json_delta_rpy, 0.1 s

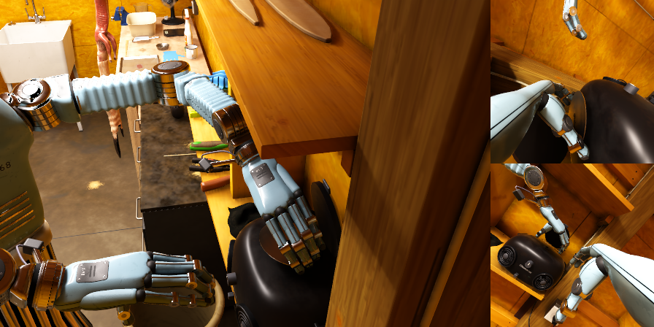R 603 -7 194, 24 24 -94, 66 66 34, 108, tips 16 23 126, 25 155 127, 7 155 127, -11 156 122, -28 156 103. L 685 233 173, 31 29 -91, -75 66 -5, 108, tips 16 -24 127, 25 -155 127, 6 -151 128, -11 -149 122, -28 -151 106. Camera 938 -296 740, -46 69 -56, 83 55 0

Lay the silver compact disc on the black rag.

{"left": {"position": {"x": -2.8, "y": -2.0, "z": 4.7}, "thumb": {"thumb_x": 0.3, "thumb_y": 1.0, "thumb_z": 0.3}}}
